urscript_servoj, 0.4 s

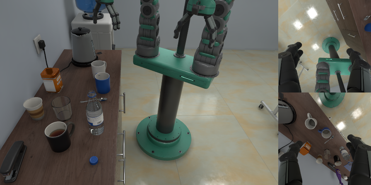R joints -12 2 7 18 -14 33 -80, 494 -212 354, 2 1 -100, 5 100 1, 120, tips 0 -69 146, 12 68 147, -12 68 147. L joints -1 3 1 16 -1 35 90, 494 218 380, 0 0 -100, 0 -100 0, 120, tips 0 69 146, 12 -68 147, -12 -68 147. Camera 1179 397 635, -68 -40 -61, -53 85 4
servoj([-0.2026, 0.0345, 0.1212, 0.3157, -0.2411, 0.5806, -1.3918]) # right
rq_move(12) # right
set_thumb([0.000, -0.069, 0.146]) # right
set_index([0.012, 0.068, 0.147]) # right
set_middle([-0.012, 0.068, 0.147]) # right
servoj([-0.0093, 0.0506, 0.0111, 0.2836, -0.0206, 0.6168, 1.5704]) # left
rq_move(12) # left
set_thumb([0.000, 0.069, 0.146]) # left
set_index([0.012, -0.068, 0.147]) # left
set_middle([-0.012, -0.068, 0.147]) # left

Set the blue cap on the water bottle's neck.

servoj([-0.1448, 0.0300, 0.0843, 0.3774, -0.0985, 0.4441, -0.9911]) # right
rq_move(40) # right
set_thumb([0.000, -0.060, 0.148]) # right
set_index([0.012, 0.058, 0.148]) # right
set_middle([-0.012, 0.058, 0.148]) # right
servoj([-0.0332, 0.0839, 0.0000, 0.2854, 0.0077, 0.5597, 1.5737]) # left
rq_move(71) # left
set_thumb([0.000, 0.058, 0.146]) # left
set_index([0.012, -0.050, 0.147]) # left
set_middle([-0.012, -0.050, 0.147]) # left
